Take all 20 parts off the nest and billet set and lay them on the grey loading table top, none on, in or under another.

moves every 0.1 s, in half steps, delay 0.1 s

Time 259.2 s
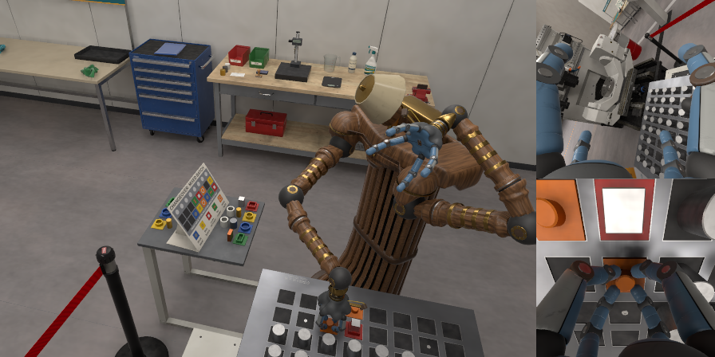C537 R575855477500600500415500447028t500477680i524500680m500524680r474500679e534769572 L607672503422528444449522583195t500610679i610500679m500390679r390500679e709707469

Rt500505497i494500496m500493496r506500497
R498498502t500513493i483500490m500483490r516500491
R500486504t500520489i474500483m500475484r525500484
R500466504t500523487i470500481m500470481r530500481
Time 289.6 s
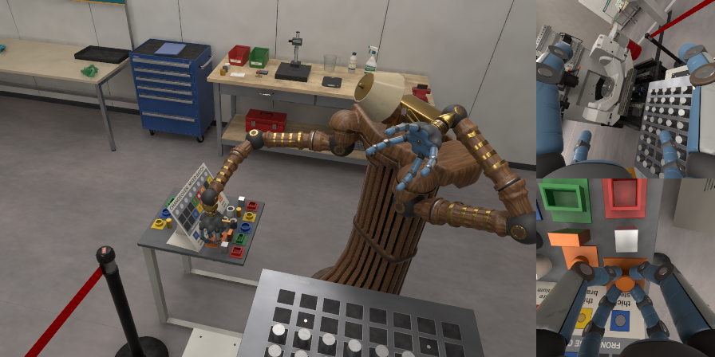C537 R441874606501600500416501446024t500478679i521500679m500522679r477501679e494772690 L606672503422528444449522583195t500610679i610500679m500390679r390500679e709707468

R504544498
R504532500
R502514500
hold
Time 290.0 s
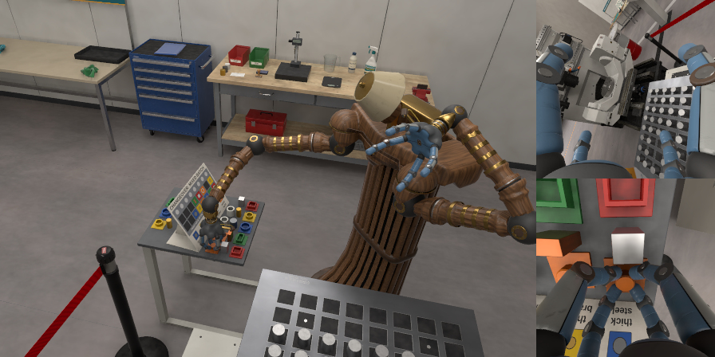C537 R441885606500600500416500446024t500478679i521500679m500522679r477501679e495779688 L607672503422528444449522583195t500610679i610500679m500390679r390500679e710707468

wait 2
R502504500t500516491i476499486m499478487r524498486
Rt500506497i492500496m500492496r509499496
Rt500499500i501500500m500501500r499500500
R502502500t500499500i501500500m500501500r499500500
R504500500t500499500i501500500m500502500r499500500
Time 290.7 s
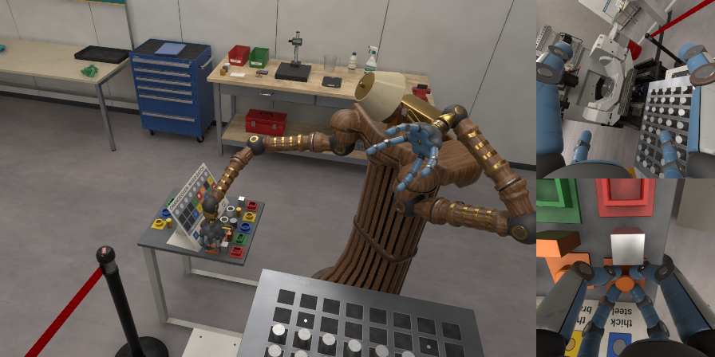C537 R441885606500600500416500446027t500477679i522500679m500523679r476500679e495779688 L607672503422528444449522583195t500610679i610500679m500390679r390500679e709707468

R504496500t500498500i502500500m500502500r498500500
R502480500t500495499i507500499m500505499r495500499
R502460500t500489499i512500499m500511500r489500499
R502434502t500486500i515500500m500515501r486500500
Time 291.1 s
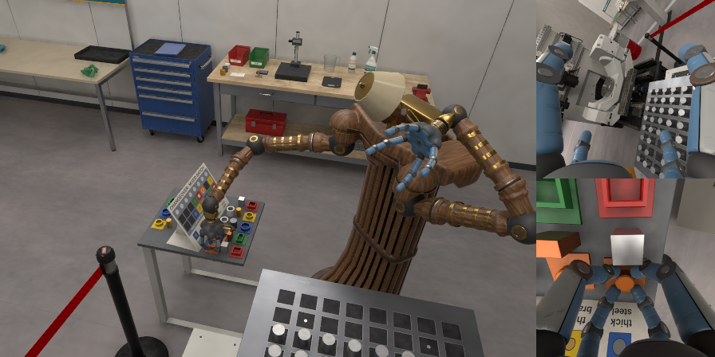C537 R441884606500600500416500446033t500474679i525500679m500526678r473501679e495778688 L606672503422528444449522583195t500610679i610500679m500390679r390500679e709707468

R506418499t500484500i517500500m500518500r483500500
R523414493t500483500i518500500m500518500r483500500
R544420485t500483500i518500500m500518500r482500500
R562430476t500483500i518500500m500518500r482499500
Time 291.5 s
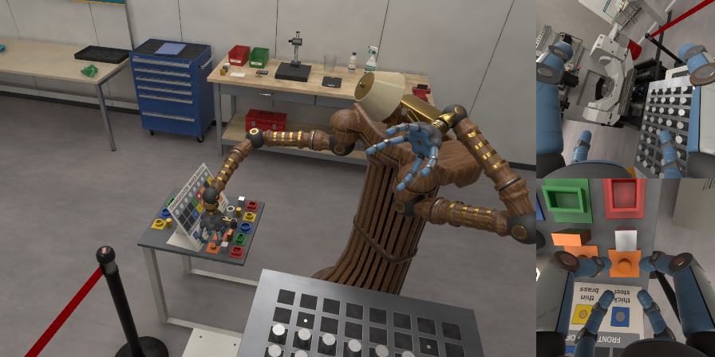C537 R443868605499600500416499446071t500454679i544500678m500545679r455501679e495769692 L607672503422528444449522583195t500610679i610500679m500390679r390500679e710707468

R575440471t500483500i518500500m500518500r482499500e501476508
R579446470t500483500i519500500m500519500r482500500e500480504
R579448470t500483500i519500500m500519500r482500500
R579448468t500483500i518500500m500519500r481500500
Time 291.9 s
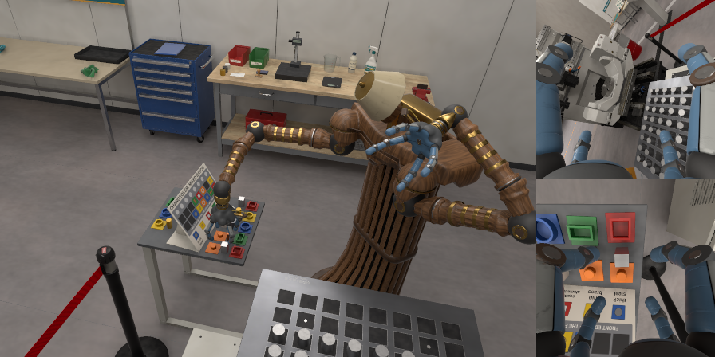C537 R458854599499600500416499446116t500432679i567500679m500567679r433500679e495761695 L607672503422528444449522583195t500610679i610500679m500390679r390500679e710707468

R581446468t500484500i517500500m500517500r483500500
R581446470
R579448470
R570454475
